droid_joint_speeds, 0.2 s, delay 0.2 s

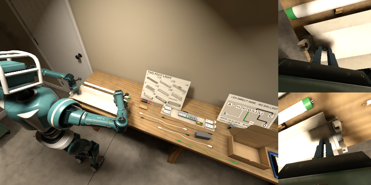R joints 46 69 -61 107 -108 82 44, 397 -358 64, -1 -1 -100, -16 -99 1, 8. L joints 76 42 -99 110 -106 77 46, 395 151 56, -1 0 -100, -42 -91 1, 19. Torso joints 487. Base. Camera -146 -749 1050, 61 24 -76, 38 -92 1

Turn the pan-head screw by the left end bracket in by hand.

[-0.02, -0.01, -0.01, -0.01, -0.02, -0.02, 0.00, 1.00, 0.00, 0.00, 0.00, 0.00, 0.00, 0.00, 0.00, 0.83, 0.000, 0.000, 0.000, 0.00]
